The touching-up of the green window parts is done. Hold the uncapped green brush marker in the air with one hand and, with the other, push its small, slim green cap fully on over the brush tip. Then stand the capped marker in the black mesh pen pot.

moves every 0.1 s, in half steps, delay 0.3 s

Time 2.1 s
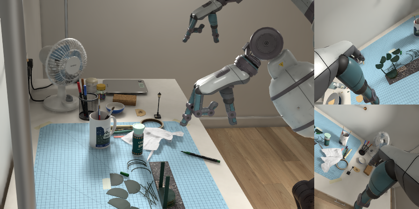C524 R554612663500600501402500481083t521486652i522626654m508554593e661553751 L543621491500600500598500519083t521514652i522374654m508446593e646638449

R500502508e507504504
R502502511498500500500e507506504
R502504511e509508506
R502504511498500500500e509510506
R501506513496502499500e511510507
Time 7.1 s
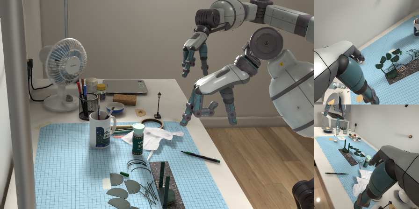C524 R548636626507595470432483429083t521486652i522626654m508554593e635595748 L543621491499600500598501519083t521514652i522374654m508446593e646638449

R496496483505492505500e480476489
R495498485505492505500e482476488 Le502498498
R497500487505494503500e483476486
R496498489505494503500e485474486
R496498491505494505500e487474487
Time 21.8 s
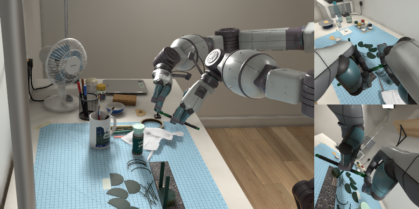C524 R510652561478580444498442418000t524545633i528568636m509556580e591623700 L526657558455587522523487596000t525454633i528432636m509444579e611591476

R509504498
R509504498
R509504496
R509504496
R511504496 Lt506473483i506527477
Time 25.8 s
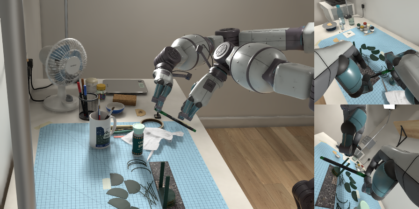C524 R509651563475580445500443418000t524545633i528568636m509556579e592623701 L533648555455586523523487596009t525463633i526421635m509445592e614586471

R439472568515506534500e511476525 L555484486
R439472570515506534500e509478523 L539490490
R439472572515506534500e511480523 L524496495
R441476571515506534500e513486523
R441476569515506534500e510490519 L502500498
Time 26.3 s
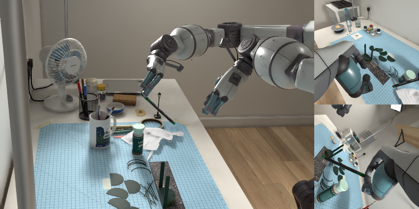C524 R495644579452576456509454412000t525545634i528568636m509556579e594617706 L551640550455586523524487596009t525463633i526421635m509445592e623581461

R441480571515506534500e509492516
R441478569515506534500
R442480567517506535500
R442484567517506535500
R442486567515506534500
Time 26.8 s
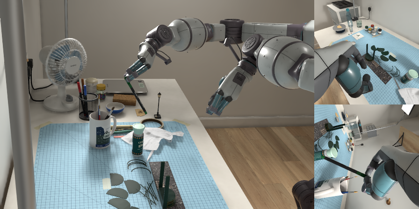C524 R476636601426560469517472405000t525545634i528568636m509556579e597614712 L553640550455587522523487596009t525463633i526421635m509445592e624581460

R442488567515506534500e507514506
R444490565515506534500e505514503
R445494563515506534500e503524497
R445496561515506534500e504532493
R449504554513506532500e503538488
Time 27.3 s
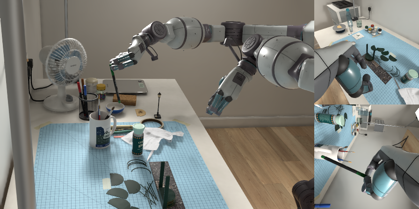C524 R462632617411540479518490402000t525545634i528568636m509556579e598617713 L553640550455587522523487596009t525463633i526421635m509445592e624581460

R457508546512506527500e501538486
R468512534508504520500e501532486
R476512525504504511500
R486510515503502507500 L500500500
hold
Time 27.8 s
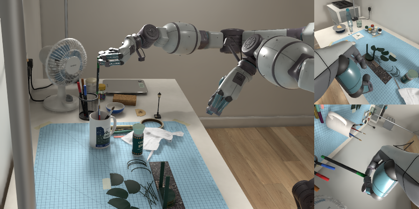C524 R448631632402516487515506401000t525545634i528568636m509556579e599626711 L553640550455587522523487596009t525463633i526421635m509445592e624581460

R498502500
hold
hold
hold
R495512505502500498500
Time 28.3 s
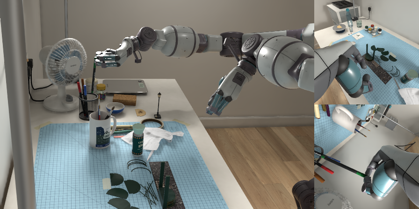C524 R445633635402512488514508401000t525545634i528568636m509556579e599629709 L553640550455587522523487596009t525463633i526421635m509445592e624581460

R490526508506500499500
R488544506
R493558505
R498568502502500498500e503532486
R500568500e505530489
R500564502e507532487
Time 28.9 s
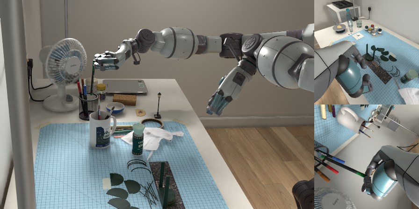C524 R444638636402513488514511402000t525545634i528568636m509556579e598631707 L553640550455587522523487596009t525463633i526421635m509445592e624581460

R500558500
R500546500
R500538500
R500522500
R500510498
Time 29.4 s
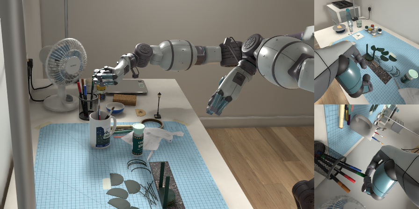C524 R443655636402514488514512402000t525545634i528568636m509556579e599640703 L553640550455587522523487596009t525463633i526421635m509445592e624581460

R500504500i506474477
hold
hold
hold
Rt503514493i503485490
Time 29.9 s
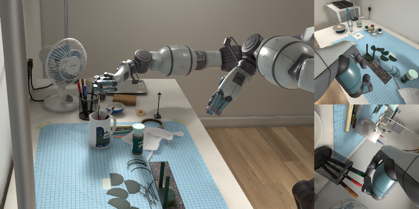C524 R443661636402514488514512402000t525545634i528568636m509556579e600644701 L553640550455587522523487596009t525463633i526421635m509445592e624581460

Rt499500500i500499500
Rt500499500i500501500
hold
Rt501499500i500501500
Ri500501500
Rt501495499i500505499m500500501
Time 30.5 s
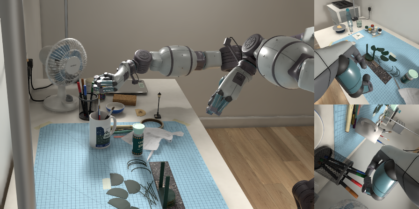C524 R443661636402514488514512402000t524544634i527569636m509556579e600644701 L553640550455587522523487596009t525463633i526421635m509445592e624581460

Rt500492499i499510499m500499506
Rt499490499i498511499m500498509
Rt499494500m500498509
Rt499498500m500500507
Rm500501505
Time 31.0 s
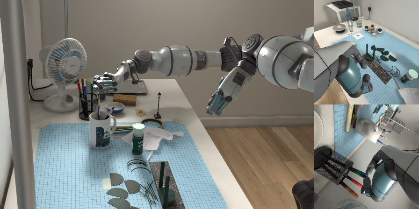C524 R443661636402514488514512402005t525539633i527574635m509555581e600644701 L553640550455587522523487596009t525463633i526421635m509445592e624581460

R506496501
R516490502
R528478504
R540462505e523474552
R550444507e526458565
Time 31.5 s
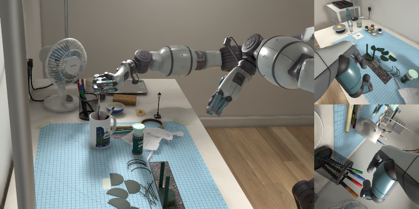C524 R444660636402514488514512402014t524534633i526582635m509554592e600644701 L553640550455587522523487596009t525463633i526421635m509445592e624581460

R554428506e528448568
R550424505e523442561
R540432505e518446547
R528446504e513458534
R518462502e510472521
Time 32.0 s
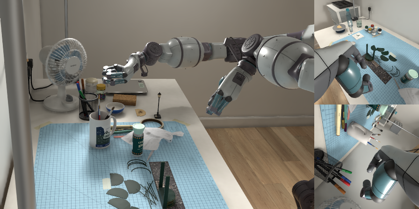C524 R454649637402514489513512402014t524534633i526582635m509554592e606636715 L553640550455587522523487596009t525463633i526421635m509445592e624581460

R510478500e506484512
Re503494505
hold
hold
R500500500
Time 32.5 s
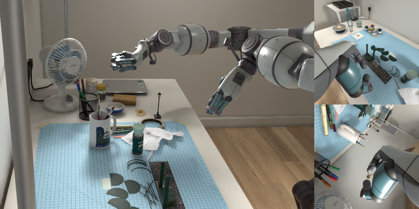C524 R462636638402514488513512402014t524534633i526582635m509554592e610625724 L553640550455587522523487596009t525463633i526421635m509445592e624581460

hold
hold
hold
hold
hold
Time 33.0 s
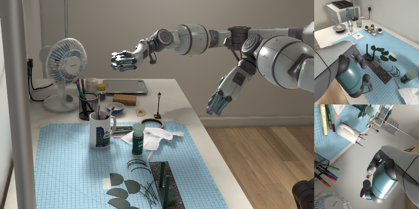C524 R462636638402514488514512402014t524534633i526582635m509554592e610625724 L553640550455587522523487596009t525463633i526421635m509445592e624581460

hold
hold
hold
hold
hold
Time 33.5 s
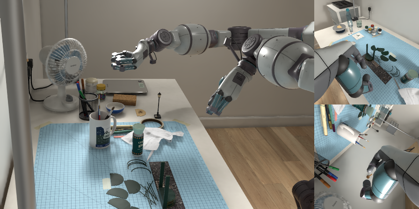C524 R462636638402514488514512402014t524534633i526582635m509554592e610625724 L553640550455587522523487596009t525463633i526421635m509445592e624581460

done
